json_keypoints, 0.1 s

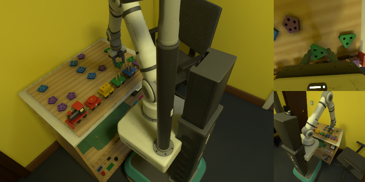R 490 -176 821, 0 0 -100, -20 -98 0, 53. Base. Camera -268 459 1620, 47 -48 -74, -77 -63 -9
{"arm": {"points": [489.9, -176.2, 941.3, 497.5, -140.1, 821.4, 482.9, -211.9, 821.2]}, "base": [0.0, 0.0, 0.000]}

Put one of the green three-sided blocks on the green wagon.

{"arm": {"points": [471.8, -154.1, 988.5, 479.9, -123.0, 868.6, 463.3, -184.6, 868.5]}, "base": [0.1, 0.0, 0.000]}
